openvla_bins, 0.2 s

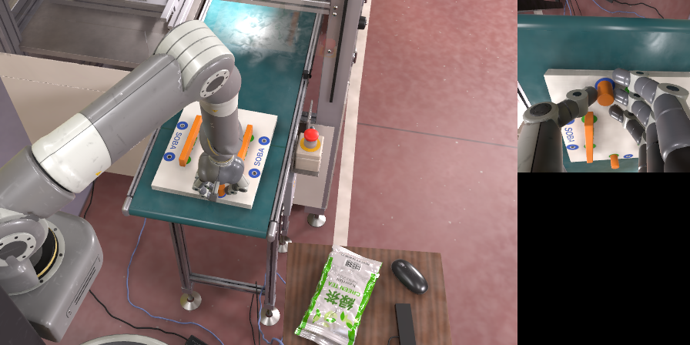R -99 39 1566, -6 44 90, -97 -23 5, 20, tips 0 -20 174, 30 20 177, 0 23 178, -30 20 177. Base. Camera 1326, 1 -60 -80

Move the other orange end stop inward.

128 128 128 128 128 128 8 128 128 128 128 128 128 128 127 128 128 128 128 128 128 128
